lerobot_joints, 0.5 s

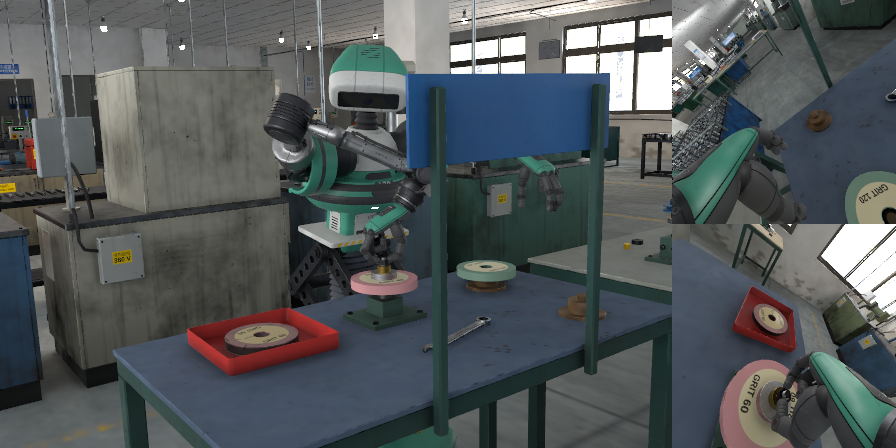R joints -50 143 48 106 102 -101 168, 443 -254 125, 0 -1 -100, -37 -93 0, 6, tips 17 31 106, 18 61 107, 7 44 63, -10 43 56, -22 41 51. L joints 102 64 -81 123 66 -80 60, 502 192 218, 1 -1 -100, -100 0 -1, 78, tips 15 0 125, 24 -93 126, 6 -94 126, -10 -40 66, -21 -39 59. Torso joints 223. Base. Camera 1604 -1161 475, -82 55 -17, 56 82 -4
{"right_j1.pos": -49.5, "right_j2.pos": 142.9, "right_j3.pos": 48.1, "right_j4.pos": 106.0, "right_j5.pos": 102.1, "right_j6.pos": -100.7, "right_j7.pos": 168.1, "right_grip.pos": 7, "right_thumb_x.pos": 17.0, "right_thumb_y.pos": 31.5, "right_thumb_z.pos": 106.3, "right_index_x.pos": 18.0, "right_index_y.pos": 61.4, "right_index_z.pos": 107.4, "right_middle_x.pos": 6.5, "right_middle_y.pos": 44.5, "right_middle_z.pos": 63.0, "right_ring_x.pos": -9.7, "right_ring_y.pos": 42.6, "right_ring_z.pos": 56.0, "right_little_x.pos": -21.9, "right_little_y.pos": 41.4, "right_little_z.pos": 50.9, "left_j1.pos": 102.0, "left_j2.pos": 64.0, "left_j3.pos": -80.7, "left_j4.pos": 122.6, "left_j5.pos": 65.9, "left_j6.pos": -79.9, "left_j7.pos": 59.9, "left_grip.pos": 81, "left_thumb_x.pos": 15.4, "left_thumb_y.pos": -0.2, "left_thumb_z.pos": 124.5, "left_index_x.pos": 24.0, "left_index_y.pos": -93.0, "left_index_z.pos": 125.6, "left_middle_x.pos": 6.0, "left_middle_y.pos": -93.8, "left_middle_z.pos": 125.7, "left_ring_x.pos": -9.7, "left_ring_y.pos": -40.3, "left_ring_z.pos": 65.7, "left_little_x.pos": -21.2, "left_little_y.pos": -39.4, "left_little_z.pos": 59.3, "t1.pos": 222.7, "forward.pos": 0.0, "left.pos": 0.0, "turn_left.pos": 0.0}

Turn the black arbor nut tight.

{"right_j1.pos": -47.8, "right_j2.pos": 141.3, "right_j3.pos": 47.2, "right_j4.pos": 110.6, "right_j5.pos": 96.7, "right_j6.pos": -98.5, "right_j7.pos": 161.1, "right_grip.pos": 9, "right_thumb_x.pos": 16.8, "right_thumb_y.pos": 29.4, "right_thumb_z.pos": 106.4, "right_index_x.pos": 17.9, "right_index_y.pos": 63.5, "right_index_z.pos": 107.7, "right_middle_x.pos": 6.6, "right_middle_y.pos": 44.5, "right_middle_z.pos": 63.0, "right_ring_x.pos": -9.9, "right_ring_y.pos": 42.1, "right_ring_z.pos": 56.4, "right_little_x.pos": -21.2, "right_little_y.pos": 40.6, "right_little_z.pos": 51.7, "left_j1.pos": 102.0, "left_j2.pos": 63.9, "left_j3.pos": -80.6, "left_j4.pos": 122.7, "left_j5.pos": 65.9, "left_j6.pos": -80.0, "left_j7.pos": 60.0, "left_grip.pos": 81, "left_thumb_x.pos": 15.5, "left_thumb_y.pos": -0.3, "left_thumb_z.pos": 124.5, "left_index_x.pos": 24.0, "left_index_y.pos": -92.6, "left_index_z.pos": 125.5, "left_middle_x.pos": 6.0, "left_middle_y.pos": -94.0, "left_middle_z.pos": 125.8, "left_ring_x.pos": -9.8, "left_ring_y.pos": -40.1, "left_ring_z.pos": 65.4, "left_little_x.pos": -20.9, "left_little_y.pos": -39.4, "left_little_z.pos": 59.4, "t1.pos": 222.7, "forward.pos": 0.0, "left.pos": 0.0, "turn_left.pos": 0.0}
